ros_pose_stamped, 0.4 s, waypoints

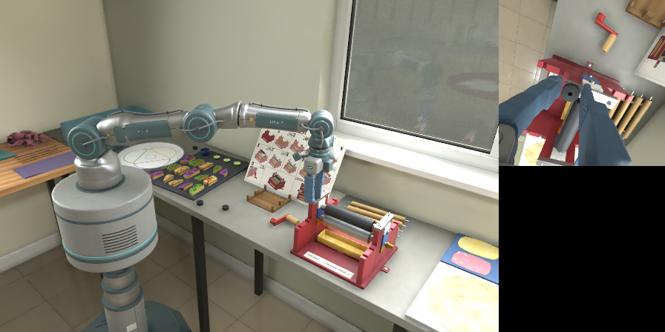R -487 -587 187, 0 0 -100, 39 -92 0, 34. Base. Camera -1338 201 838, 77 -47 -43, -53 -85 0
pose: {position: {x: -0.4873, y: -0.5865, z: 0.1868}, orientation: {x: 0.980, y: 0.198, z: -0.001, w: 0.000}}
gripper: {position: 0.0338}
base: {forward: 0.0000, left: 0.0000, turn_left: 0.000}

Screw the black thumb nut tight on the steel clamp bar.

pose: {position: {x: -0.4759, y: -0.5736, z: 0.1892}, orientation: {x: 0.790, y: 0.613, z: -0.001, w: 0.001}}
base: {forward: -0.0001, left: -0.0001, turn_left: 0.000}
